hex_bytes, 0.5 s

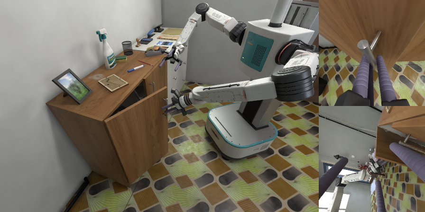R 40 476 989, -37 7 -93, -84 40 36, 116. L 5 656 725, -80 56 20, 24 0 97, 21. Camera 1328, -3 65 76, 100 5 0

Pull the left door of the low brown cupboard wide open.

8007FC8027FF8008000005F43C350A7F97C77FADA5
